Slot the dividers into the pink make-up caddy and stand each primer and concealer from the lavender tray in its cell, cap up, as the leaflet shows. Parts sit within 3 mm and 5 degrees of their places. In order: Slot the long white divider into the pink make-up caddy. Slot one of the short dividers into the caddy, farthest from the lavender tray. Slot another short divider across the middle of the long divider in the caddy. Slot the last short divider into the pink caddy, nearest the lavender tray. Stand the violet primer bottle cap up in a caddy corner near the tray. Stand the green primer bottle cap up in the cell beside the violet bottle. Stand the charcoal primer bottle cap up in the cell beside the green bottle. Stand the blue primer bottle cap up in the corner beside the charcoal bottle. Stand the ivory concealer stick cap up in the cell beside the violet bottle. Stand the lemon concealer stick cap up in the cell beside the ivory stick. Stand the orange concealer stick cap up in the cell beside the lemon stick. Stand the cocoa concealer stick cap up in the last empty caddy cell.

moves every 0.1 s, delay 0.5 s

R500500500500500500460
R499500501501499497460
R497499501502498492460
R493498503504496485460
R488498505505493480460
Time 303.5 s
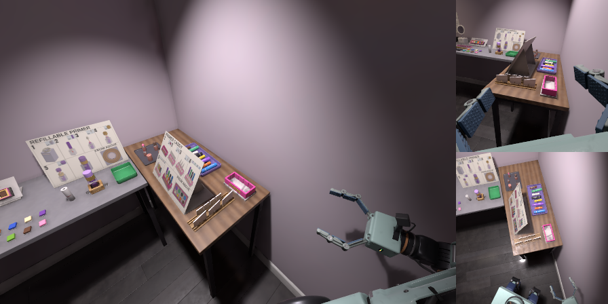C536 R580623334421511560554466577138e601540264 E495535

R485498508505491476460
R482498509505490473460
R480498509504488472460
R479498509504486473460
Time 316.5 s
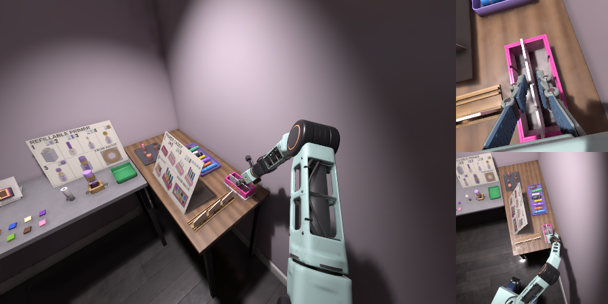C536 R519680422462582543574498567020e551557335 E495535

R499474473497513498500
R497477459496520497500
R495483450495525497500
R493489448496527497500e493469470
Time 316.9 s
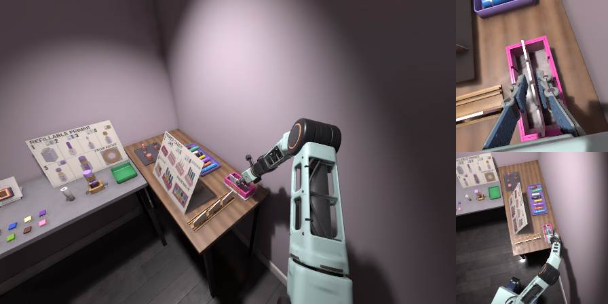C536 R520677422462582543574499567020e551556334 E495535

R493492452497528497500e494477476
R491493459498529497500e485483484
R488495466499529497500e476488491
R486497477501529498500
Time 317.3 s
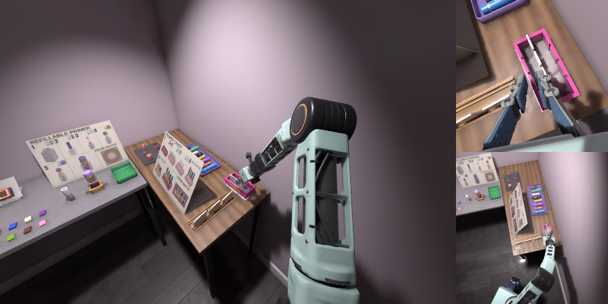C536 R519666408476585547588499548020e546540324 E495535

R486497489503530498500
R484499501504530497500
R482500510506529497500
R483502517507527498500
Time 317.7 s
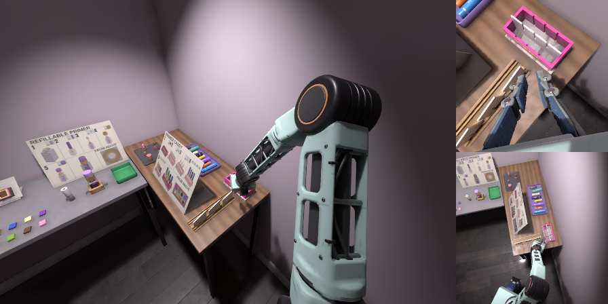C536 R515661389500586551600496506020e543529314 E495535

R485503521508524498500
R488506520508520498500
R491508517507516498500
R496510511505510498500
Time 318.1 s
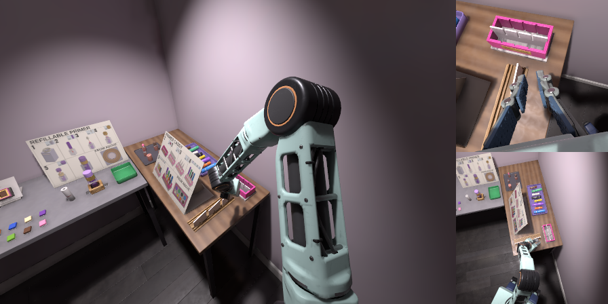C536 R509660386526582551592494462020e531530316 E495535

R500511506503504499500
R501507502
R500502501
hold
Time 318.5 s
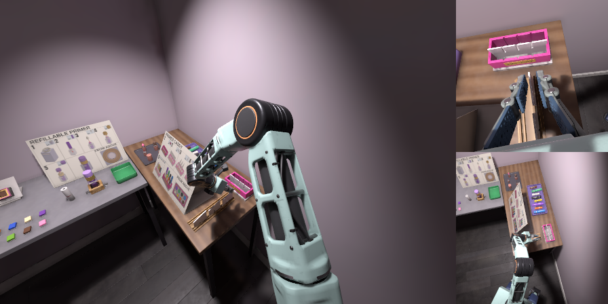C536 R503662395545576548574498433020e518541325 E495535

hold
R501507500
R502515501e501510507
R502518502
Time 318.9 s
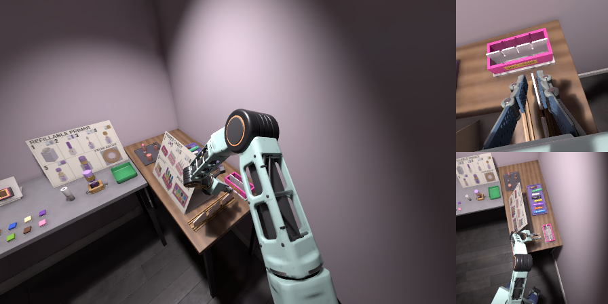C536 R502665397549573547570500428020e513548329 E495535

R503517503
R503516502
R503515502
R501510502
hold
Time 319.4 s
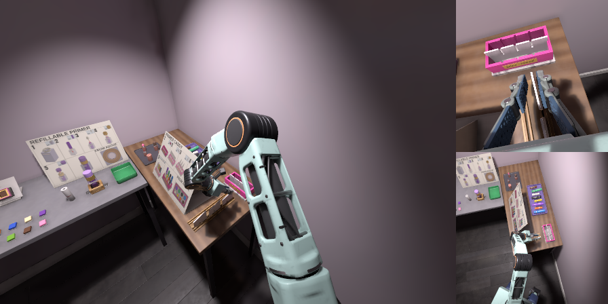C536 R503668397549573547570500428020e513550330 E495535

hold
hold
R500500500500500500480
hold
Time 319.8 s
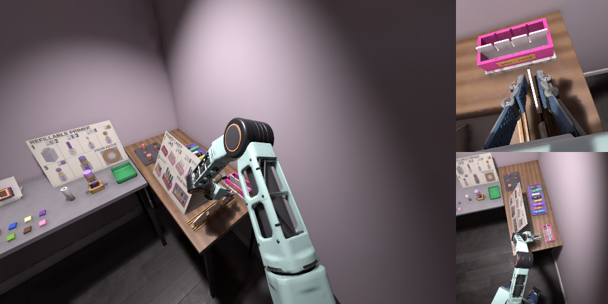C536 R504675399549573548570500428020e512555333 E495535

hold
hold
hold
hold
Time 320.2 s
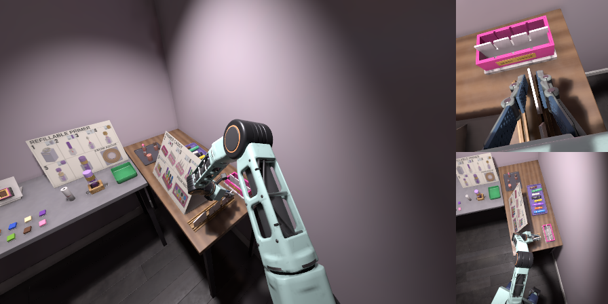C536 R504676399549573548570500429020e512555333 E495535

hold
hold
R500491500
R502481501
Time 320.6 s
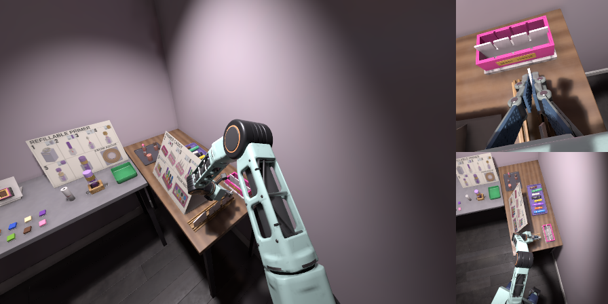C536 R504676399549573548570500429003e512555333 E495535

R508471505
R515467512500501500500
R525467520
R533472527500501499500e524489496
R537479529500502499500e523495500
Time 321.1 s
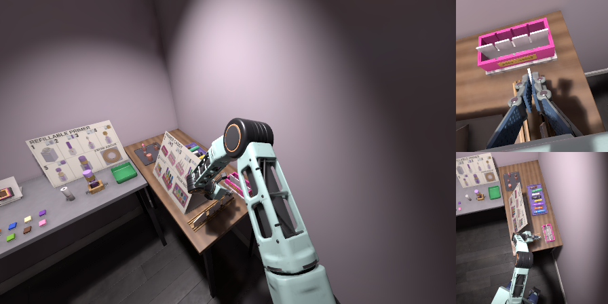C536 R504674399549573548570500429003e512554333 E495535

R535488527e518500502
R528498522501501499500e513504504
R522506517
R512511509
